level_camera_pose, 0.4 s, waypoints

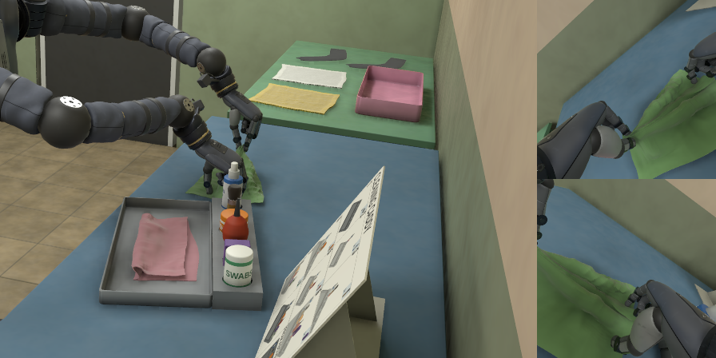R -37 653 1532, 7 99 11, 99 -5 -16, 37, tips 15 8 124, 15 78 126, 6 44 75, -10 41 66, -21 39 59. L -9 606 1724, -1 100 -4, -97 0 26, 0, tips 16 -39 125, 16 -55 126, 7 -45 63, -10 -43 56, -22 -42 51. Base. Camera 669, 3 37 93, 100 -9 0
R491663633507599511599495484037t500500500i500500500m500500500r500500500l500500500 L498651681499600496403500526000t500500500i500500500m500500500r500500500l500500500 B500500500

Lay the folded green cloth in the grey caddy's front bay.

R492663633507599511598495483034t501500500i500492500 L498652681499600497403500526000t500486494i503516494l501500501
